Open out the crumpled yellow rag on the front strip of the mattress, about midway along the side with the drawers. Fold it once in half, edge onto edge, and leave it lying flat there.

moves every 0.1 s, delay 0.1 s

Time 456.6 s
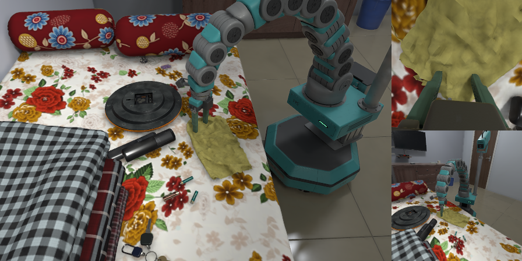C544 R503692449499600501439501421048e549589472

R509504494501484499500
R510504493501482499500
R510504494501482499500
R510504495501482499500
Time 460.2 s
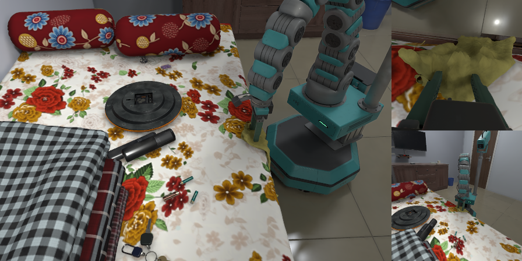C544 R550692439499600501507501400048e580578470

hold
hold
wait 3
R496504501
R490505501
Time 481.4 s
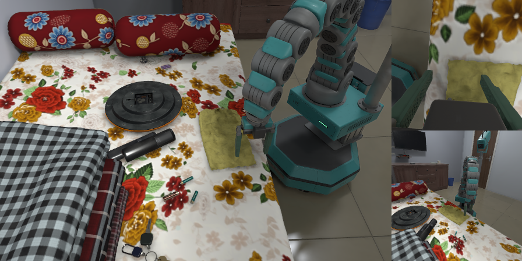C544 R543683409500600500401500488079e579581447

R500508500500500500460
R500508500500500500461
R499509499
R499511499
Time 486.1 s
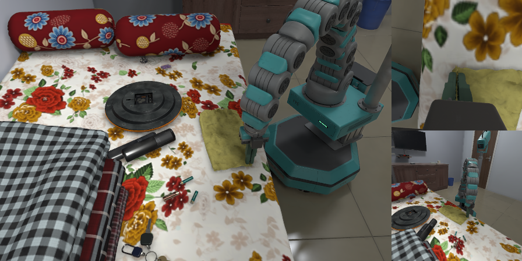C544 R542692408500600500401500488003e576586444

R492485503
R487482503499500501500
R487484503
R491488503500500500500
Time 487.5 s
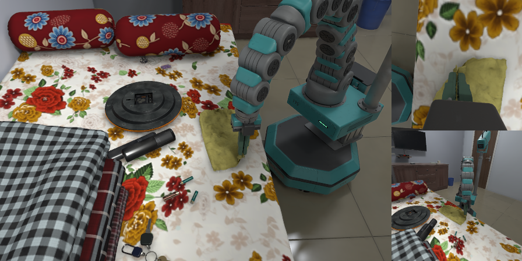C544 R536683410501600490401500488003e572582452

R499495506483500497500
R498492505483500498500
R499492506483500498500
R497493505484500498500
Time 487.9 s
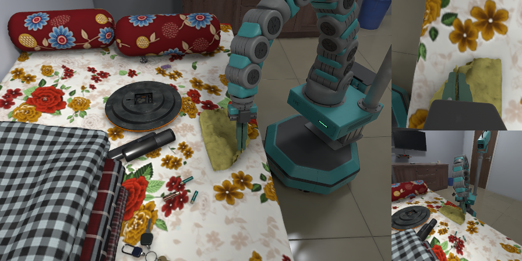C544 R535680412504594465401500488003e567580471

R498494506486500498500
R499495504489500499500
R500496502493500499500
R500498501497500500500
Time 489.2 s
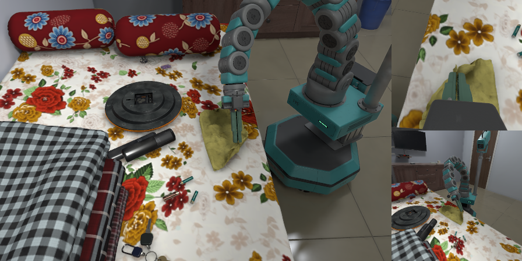C544 R532678417507578438401499489003e558590502

R500500504497500499500
hold
hold
hold
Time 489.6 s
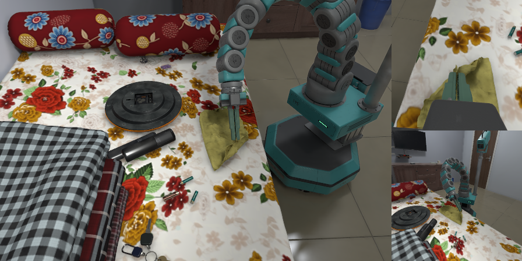C544 R531678419508574434401500489003e557594508

hold
R501500499502500500500
R503501497505500501500
R506502494510500502500
R508504492514500502500
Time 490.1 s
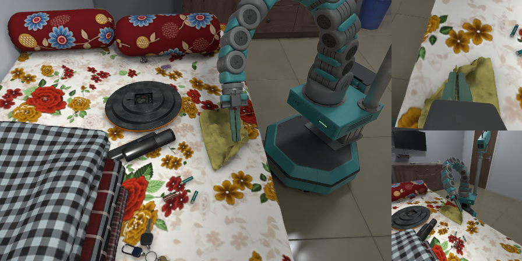C544 R532678418507578438401500489003e558592504

R509506490516500502500
R509507490517500502500
R509508490518500502500
R509509491518500503500
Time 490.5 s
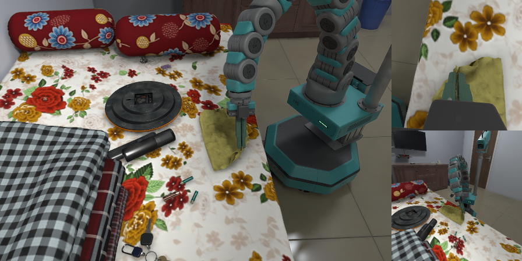C544 R536682414505591459401500488003e564583483

R510511491517500503500
R511513493517500502500
R509513493517500502500
R507510494515500502500
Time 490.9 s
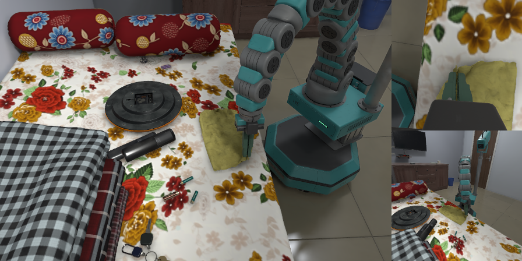C544 R540687410502599485401500489003e572582459

R507508497511500501500
R504504498506500501500
R502501499503500500500
hold
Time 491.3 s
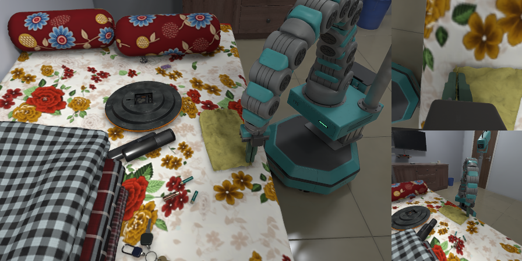C544 R542690408500600500401500488003e577585445

hold
hold
R500499501499500500516
hold
hold
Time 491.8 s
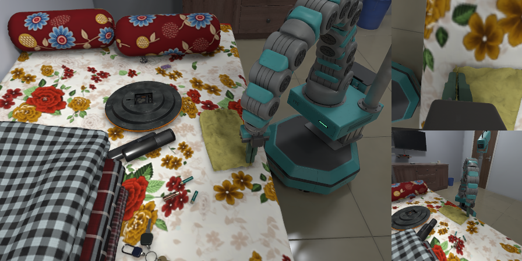C544 R542690408500600500401500488003e577585445

hold
hold
hold
hold
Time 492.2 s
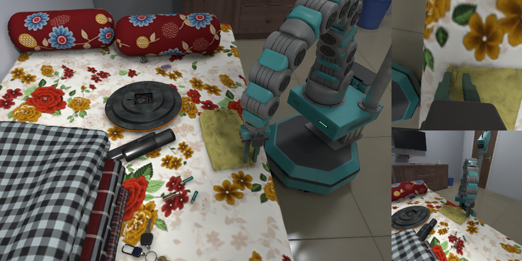C544 R542690408500600500401500488019e577585445

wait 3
R500493501
R500485501
R499473505
R498467512500500500513
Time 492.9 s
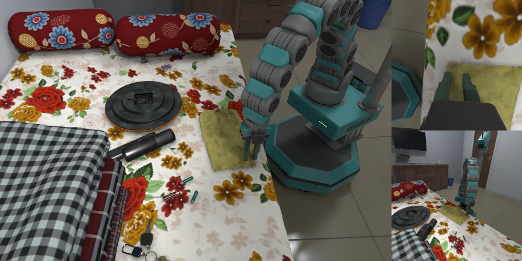C544 R542686408500600499401500488019e577584446

R495476528501499500500
R491491543501499500525
R489498551500499500500
R489498552500499500524
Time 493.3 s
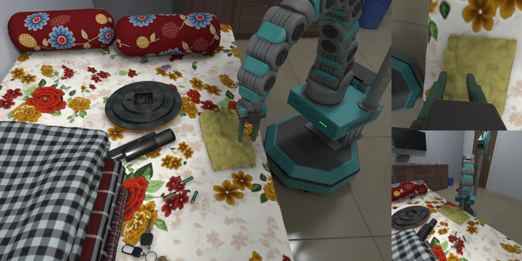C544 R539678422500600500401500487036e578577456

R490500552501499500500
R490500552501498500517
R488498551
R489500551501499500512
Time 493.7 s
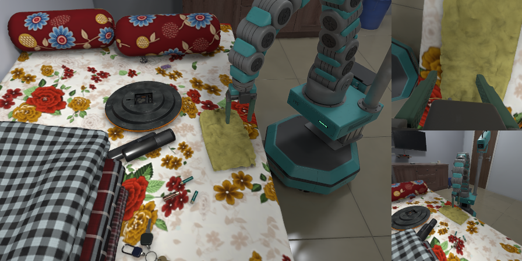C544 R535678444500600499401500485067e576574473

R491501549
R491499543501499500505
R493499531
R496499519
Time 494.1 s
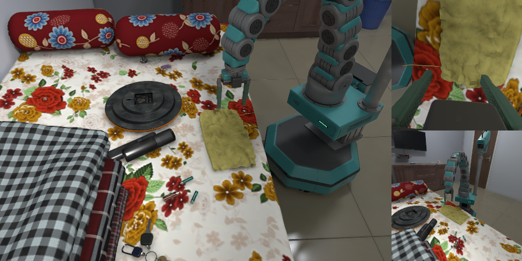C544 R530678464500600500401500484080e573572489

R499499509
hold
hold
hold
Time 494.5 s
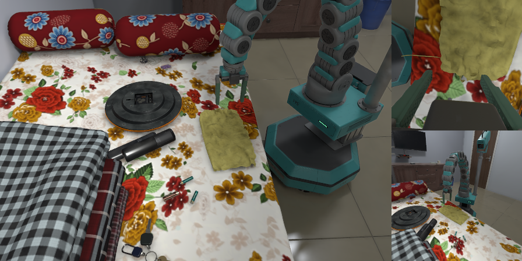C544 R530678467500600500401500484080e573572492

hold
R502503501500499500486
R503508501500499500466
R504511502
R504511502500500500460
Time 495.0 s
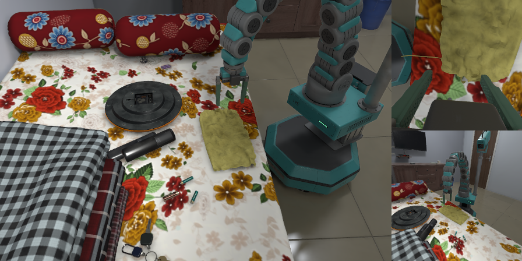C544 R530680467500600501401500483080e572573492

R503511501499500500460
R503512500499500500460
R502513501500500500460e498506494
R502514501500500500467
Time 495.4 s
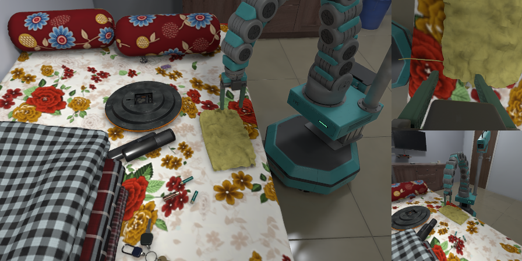C544 R532686468500600500401500483055e571575492

R501513501
R500510501
R501506501
R501502501500500500495
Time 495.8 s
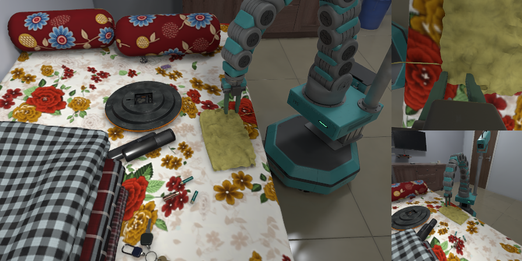C544 R532691468500600500401500483025e570578490

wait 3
R501500500
hold
R501500501500500500503
hold
hold
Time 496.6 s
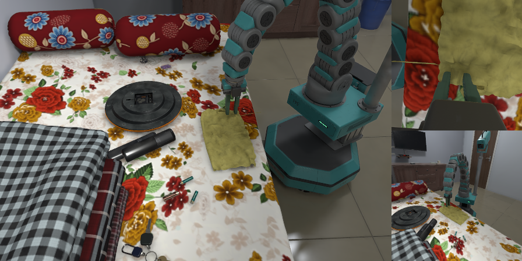C544 R532692468500600500401500483020e570578490

hold
R500501500500500500494
R498501500500500500490
R497501500500500500490
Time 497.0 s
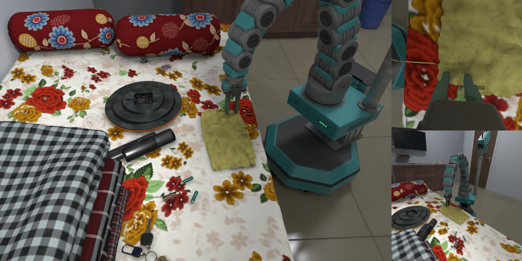C544 R532692468500600500401500483023e570578490

R497501500500500500490
R498502500500500500491
R498502500500500500494
R498502500500500500494
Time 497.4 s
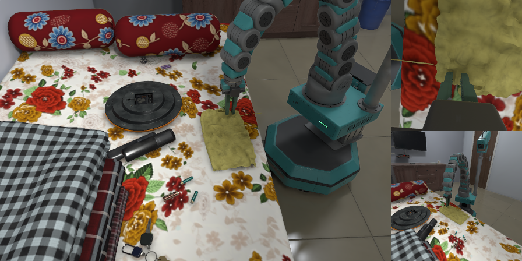C544 R531692468500600500401500483013e569579489

R498502500500500499494
R499502501
R499502501500500500495
hold
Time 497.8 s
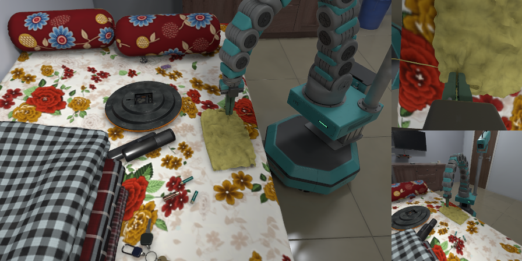C544 R530692467500600500401500483003e568579489

hold
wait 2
R499496500
R498493500
R493490499500500499500
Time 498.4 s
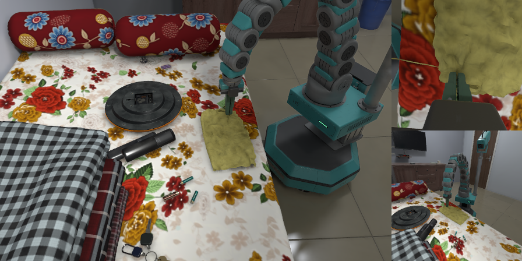C544 R530691467500600500401500483002e568579489

R488489498
R486496498
R489504499
R492508499
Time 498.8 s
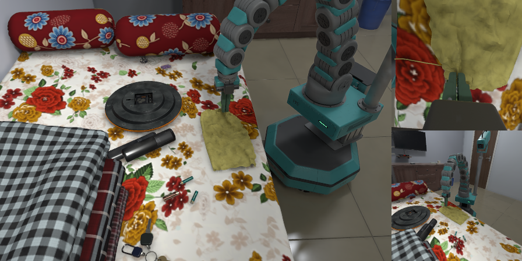C544 R525688467501600500401501483002e565579489

R496507499
R499504500
hold
hold
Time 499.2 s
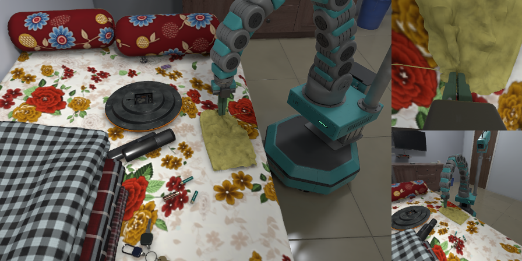C544 R523692466501600500401501483002e563581488

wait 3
R500500500
hold
hold
R499497501
R497494501
R495495501500501501500
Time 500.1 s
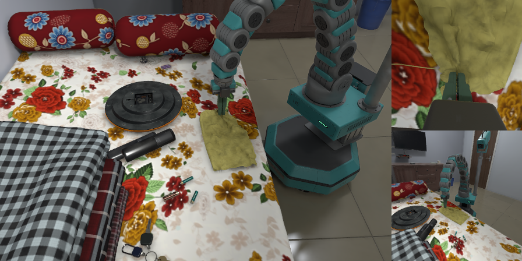C544 R523691466501600500401501483002e563581488

R494498501
R495501501
R496503501
R498503501
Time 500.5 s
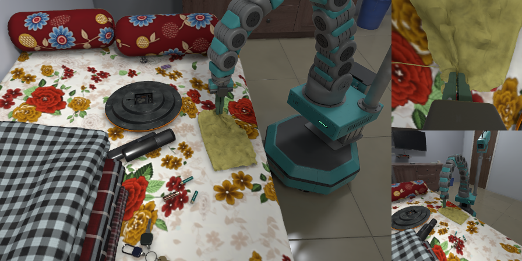C544 R520691466500600500401500484002e562581488

hold
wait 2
R500500500
R500502500
R500504501
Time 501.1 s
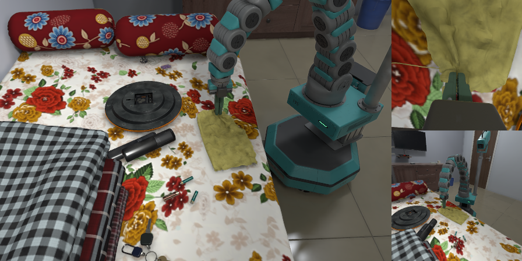C544 R520691466500600500401500484002e561581488

R501504501
hold
hold
hold
hold
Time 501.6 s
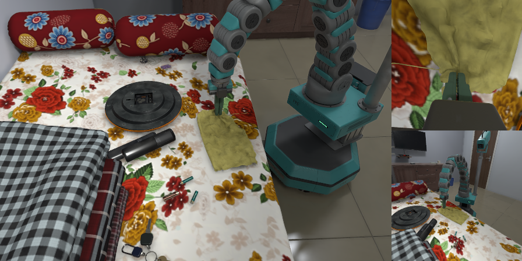C544 R520692466500600500401500484002e561582488

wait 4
R500500500500500500510
R499500500500500500507
R498502500500500500516
R496501501
R496499500
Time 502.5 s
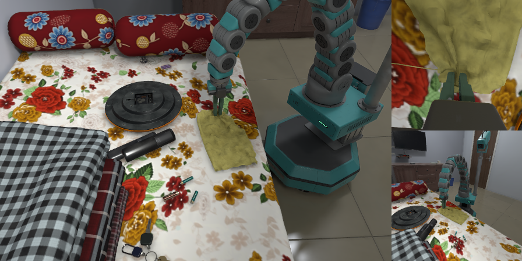C544 R519692466500600500401500484011e560582488

R498498500
R500496501500500500513
R500488501
R500480500500500500533
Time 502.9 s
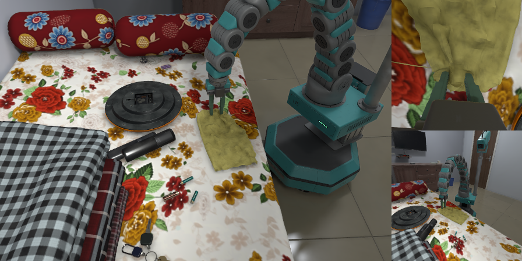C544 R518690466500600500401500484030e560582488

R500475500
R501474501500500500540
R500479501500500500532
R499485500
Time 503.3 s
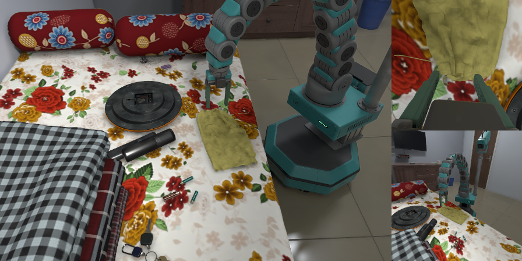C544 R518680466500600500401500484062e563577489

R500492500
hold
hold
R503495502
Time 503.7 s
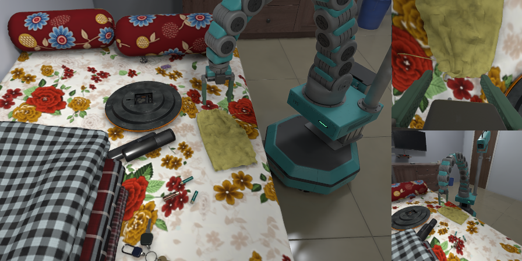C544 R518677466500600500401500484080e564575490

R505488504
R509478508499499500500
R513470511
R516464515
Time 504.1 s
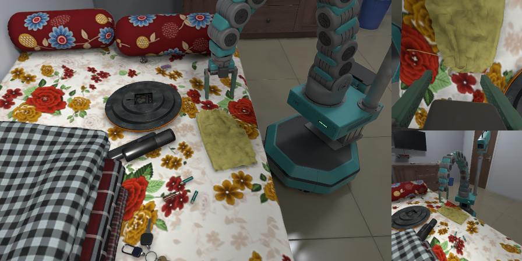C544 R521670468500600500401500483080e568572492

R519461518
R521461523
R521464527
R522468530
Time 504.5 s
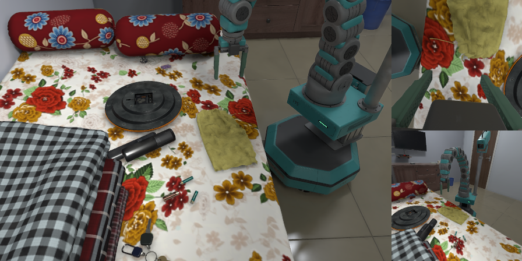C544 R529654477499600499401499483080e579563501

R522471532
R521475531
R518477527
R513484519
